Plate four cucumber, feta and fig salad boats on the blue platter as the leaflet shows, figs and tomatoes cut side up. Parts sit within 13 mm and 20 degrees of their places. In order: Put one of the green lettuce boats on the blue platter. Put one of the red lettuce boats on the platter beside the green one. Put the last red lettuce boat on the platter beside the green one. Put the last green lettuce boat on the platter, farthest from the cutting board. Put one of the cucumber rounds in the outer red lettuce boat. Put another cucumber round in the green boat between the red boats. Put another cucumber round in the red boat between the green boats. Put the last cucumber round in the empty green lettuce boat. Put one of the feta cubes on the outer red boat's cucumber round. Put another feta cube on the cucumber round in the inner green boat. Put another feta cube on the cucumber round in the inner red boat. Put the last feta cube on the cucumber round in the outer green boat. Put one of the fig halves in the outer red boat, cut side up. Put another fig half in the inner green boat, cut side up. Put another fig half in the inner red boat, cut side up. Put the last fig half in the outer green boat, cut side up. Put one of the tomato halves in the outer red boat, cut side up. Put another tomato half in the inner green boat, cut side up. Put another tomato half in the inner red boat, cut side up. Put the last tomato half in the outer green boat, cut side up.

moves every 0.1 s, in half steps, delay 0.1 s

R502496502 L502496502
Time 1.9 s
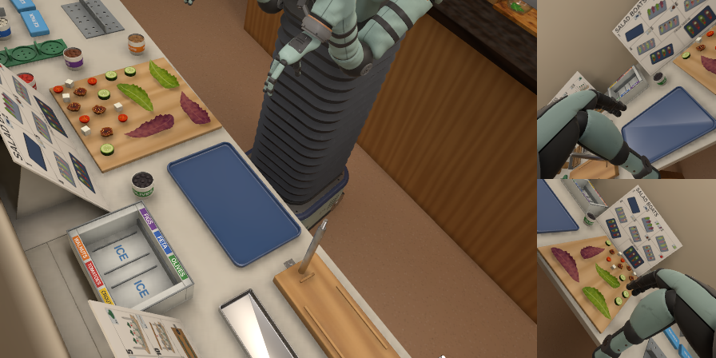C548 R483663547500600500432500427081t513490603i518589604m503590605e533678587 L535652455500600500568500573080t513510603i518411604m503410605e585663503

Re493502507
Re482504517
R500498502
hold
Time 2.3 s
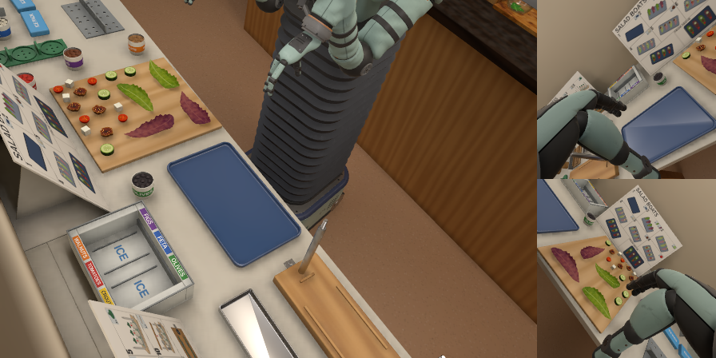C548 R483663547500600500432500427081t513490603i518589604m503590605e531678589 L535652455500600500568500573080t513510603i518411604m503410605e585663503

hold
hold
B501501500
B506505500
B515512500
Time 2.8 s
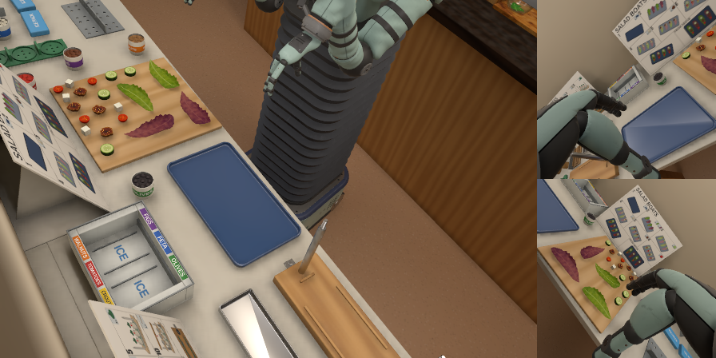C548 R483663547500600500432500427081t513490603i518589604m503590605e531678588 L535652455500600500568500573080t513510603i518411604m503410605e585663503

B525519500
B533526499
B539531499
B545535499
